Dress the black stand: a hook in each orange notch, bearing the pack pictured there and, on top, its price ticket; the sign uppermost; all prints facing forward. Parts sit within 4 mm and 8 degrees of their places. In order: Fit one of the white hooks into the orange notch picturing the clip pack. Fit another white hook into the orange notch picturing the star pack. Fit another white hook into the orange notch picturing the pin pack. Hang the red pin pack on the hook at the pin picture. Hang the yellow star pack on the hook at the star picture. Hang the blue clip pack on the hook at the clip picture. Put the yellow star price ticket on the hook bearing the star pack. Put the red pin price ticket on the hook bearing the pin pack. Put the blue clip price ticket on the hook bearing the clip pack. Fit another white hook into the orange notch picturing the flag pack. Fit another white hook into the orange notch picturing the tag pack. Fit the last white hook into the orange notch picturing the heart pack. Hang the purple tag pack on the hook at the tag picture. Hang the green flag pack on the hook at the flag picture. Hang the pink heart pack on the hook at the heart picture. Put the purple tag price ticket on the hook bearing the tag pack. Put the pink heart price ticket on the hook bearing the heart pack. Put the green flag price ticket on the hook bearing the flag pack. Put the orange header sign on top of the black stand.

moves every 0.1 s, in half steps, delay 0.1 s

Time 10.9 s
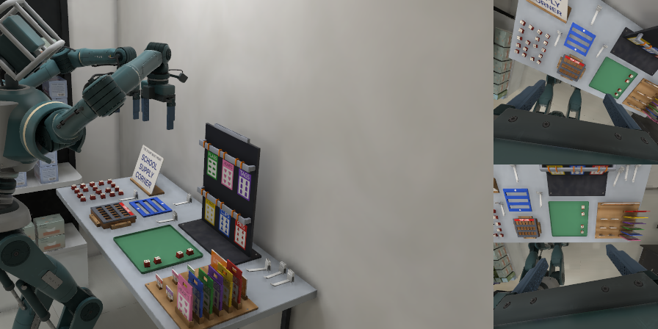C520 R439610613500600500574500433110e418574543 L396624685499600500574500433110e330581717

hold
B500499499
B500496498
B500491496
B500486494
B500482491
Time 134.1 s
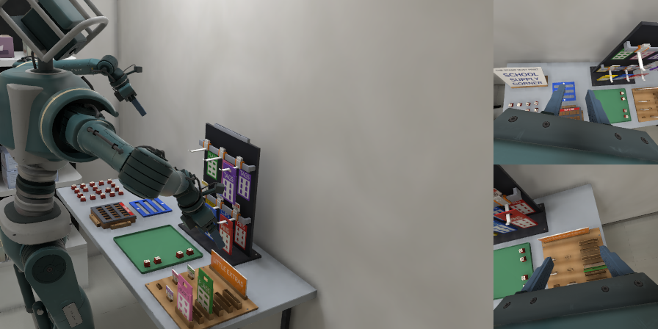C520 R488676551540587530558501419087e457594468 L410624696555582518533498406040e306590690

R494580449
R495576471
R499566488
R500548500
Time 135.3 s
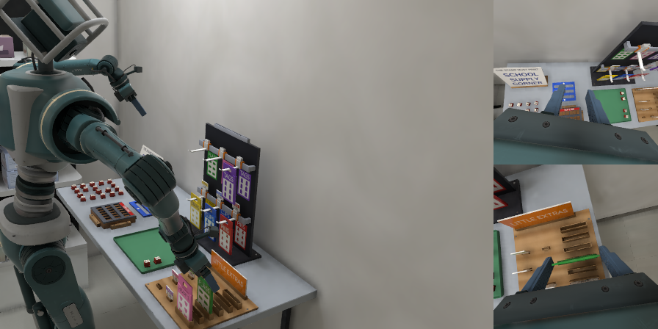C520 R487700540540587530558501419082e460599470 L410624696555582518533499406040e306590690

hold
hold
R500500500500500500496
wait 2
R500490500
R500478500
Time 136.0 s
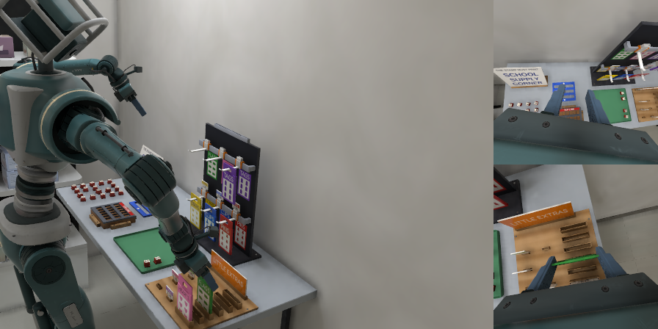C520 R487700540540586530558501419073e460599470 L410624696555582518533499406040e306590690

R500464500
R501452504
R500440517
R501432534
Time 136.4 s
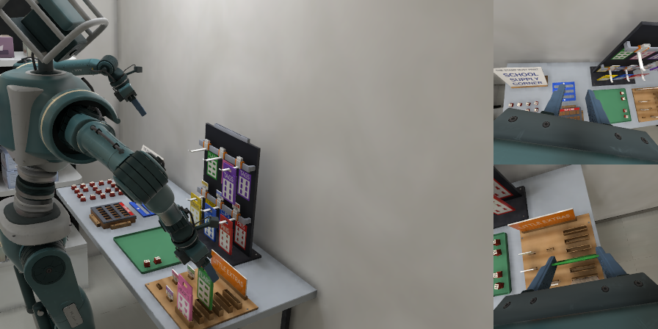C520 R487691540540587530558501419073e456596467 L410624696555582518533499406040e306590690

R500434560501500502500
R499440581
R497448595e561512554
R494452598e570506573
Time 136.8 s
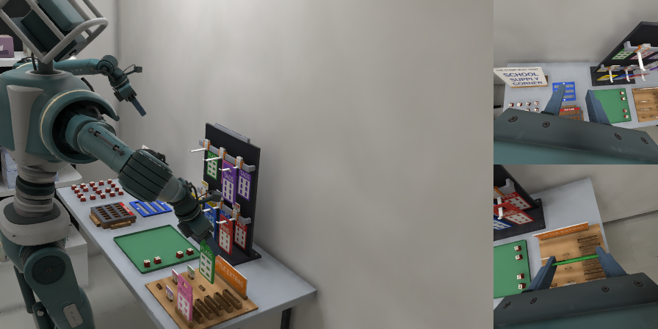C520 R487678554540587530558502419073e458596469 L410624696555582518533499406040e306590690

R489454598e569502578
R482458596
R477456595
R473454593
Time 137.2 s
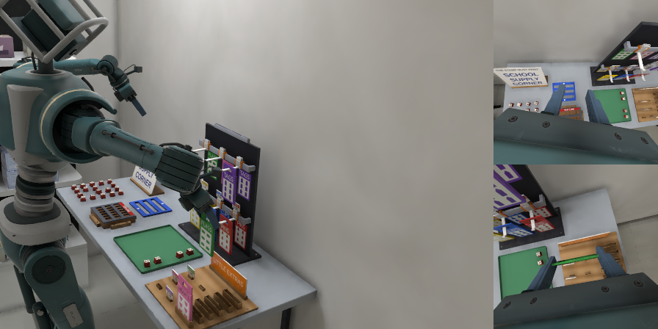C520 R484668574540587530558502419073e473597485 L410624696555582518533499406040e306590690

R466452591
R462452589e540482605
R455450587e532480606
R451448582500498500500e521480607
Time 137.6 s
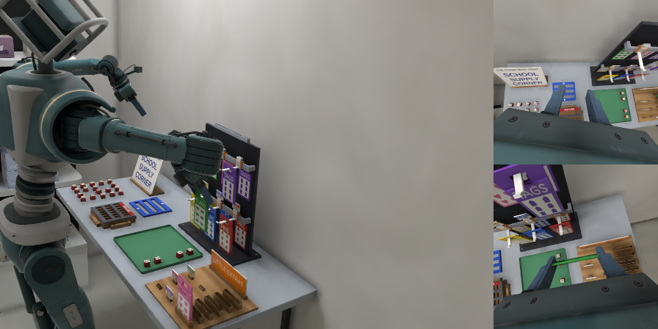C520 R476658594540587530558502418073e483595506 L410624696554582518533499406040e306590690

R449448581e514480608
R449450581e504478608
R448454584501500502500e496476608
R449456586
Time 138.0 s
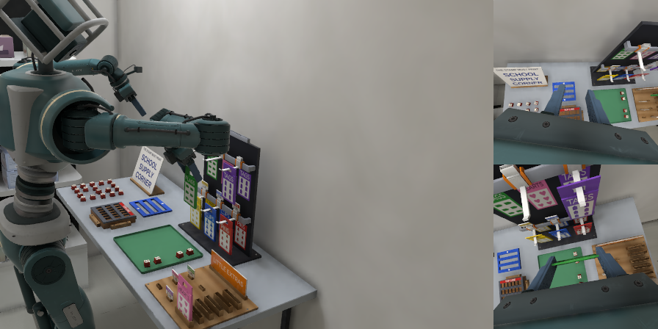C520 R466647611539587530558502419073e486591529 L410624696555582518533499406040e306591690

R452460589
R456466591
R462472596
R470480600e462488589
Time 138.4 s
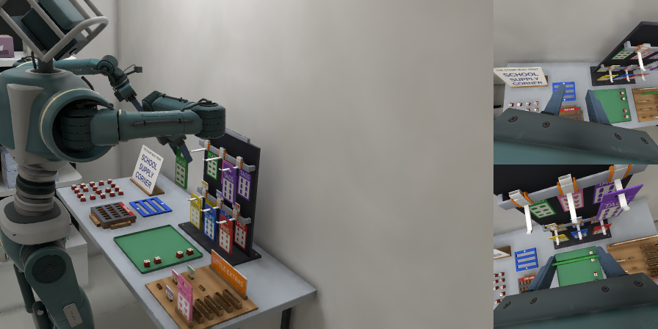C520 R456639630539587530558502419073e482587551 L410624696555582518533499406040e306590690

R480496600e459492581
R491510594
R505526574
R516538548
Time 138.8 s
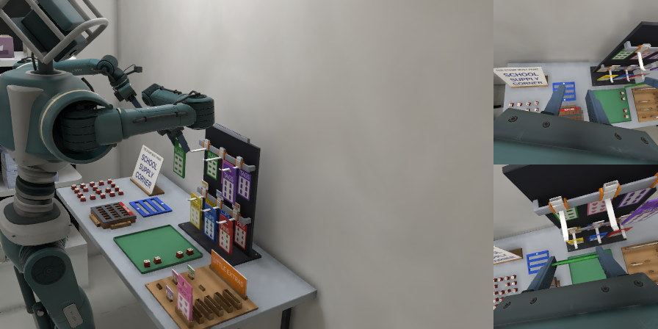C520 R452639650539587530558502419073e474586569 L410624697555582518533499406040e306590690

R519536526
R515526514
R508514504
R503504500
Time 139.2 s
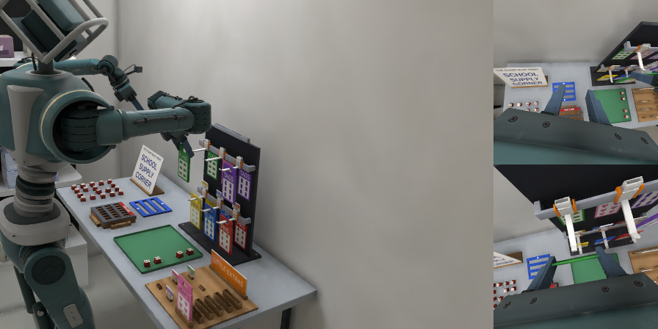C520 R455646656539587531558503419073e472591573 L410624696555582518533499406040e306590690

hold
hold
R509500506499500498500
R520502513
R523506518
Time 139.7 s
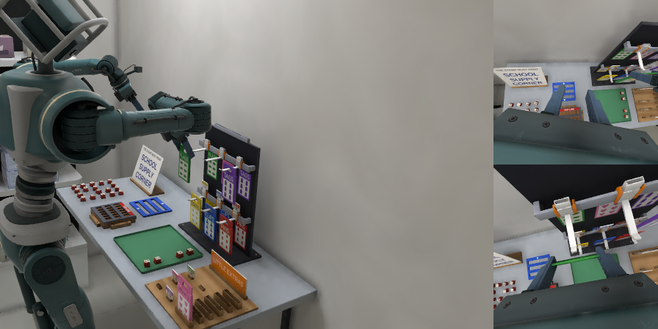C520 R456646656539587530558502419073e472591573 L410624696555582518533499406040e306590690

R523508518
R526506518
R528504521
R526502518
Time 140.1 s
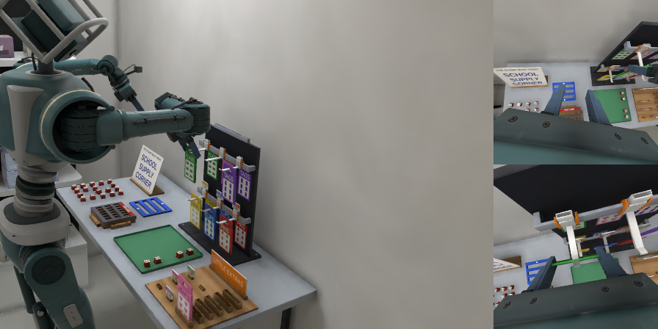C520 R461647660539587530558502419073e471592574 L410624696555582518533499406040e306590690

R521502514
R513502510
R506502505
hold
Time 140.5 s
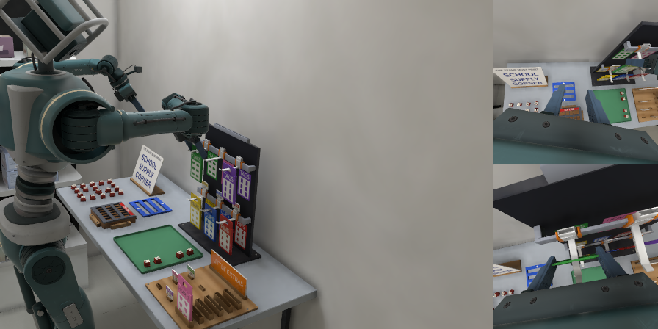C520 R466648663539587530558502419073e470593575 L410624696555582518533499406040e306590690

R501500502
hold
R500500500
R500500500500500500514
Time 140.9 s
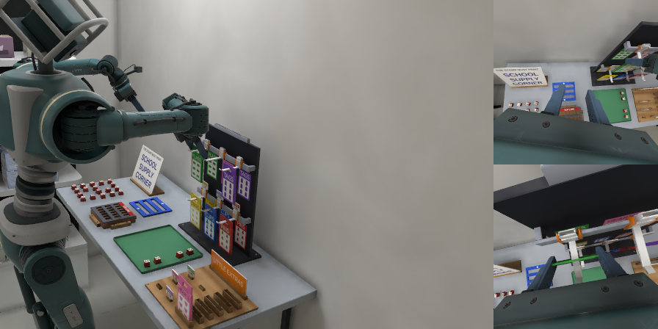C520 R466648663539587530558502419073e470593576 L410624696555582518533499406040e306590690

hold
R500500500
hold
hold
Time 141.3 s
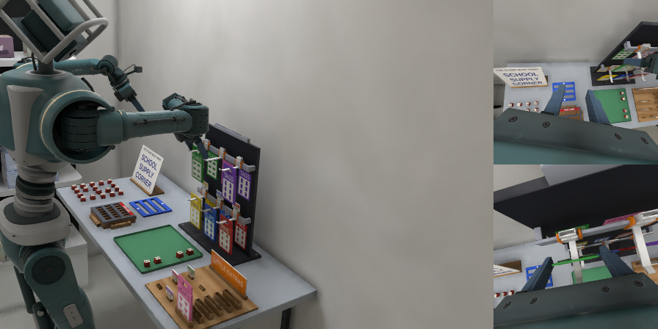C520 R466648663539587530558502419087e470593576 L410624696555582518533499406040e306590690

hold
R494494495e502490499
R485486486e503486498
R471476475e509482488
